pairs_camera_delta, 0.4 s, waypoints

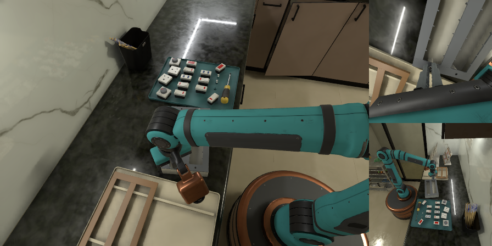R -35 138 672, 4 57 82, 90 -37 22, 8. Base. Camera 692, -3 -57 -82

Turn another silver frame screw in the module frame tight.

position x=+0 y=+0 z=-1 rotation rx=+1.9 ry=+33.4 rz=+49.0 grip=-8 | base forward=+0 left=+0 turn_left=+0.0
